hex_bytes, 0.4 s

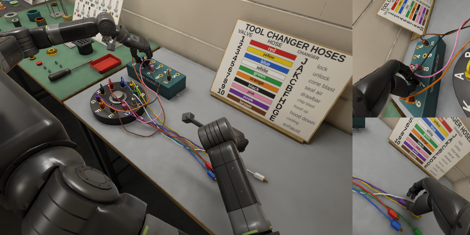R 153 587 399, 0 100 0, 66 0 75, 14, tips 15 32 125, 23 62 126, 6 62 125, -10 40 66, -21 39 59. L -143 550 857, 8 98 20, -99 10 -6, 6, tips 14 -36 123, 24 -59 126, 6 -55 125, -10 -43 56, -22 -42 51. Base. Camera 645, 0 73 68, 100 0 0

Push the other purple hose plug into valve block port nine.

803807803800800800D908008008008008008008008008008008008008008008007DF7E77A5800800800FFF800800800800800800800800800800800800800800800800800800
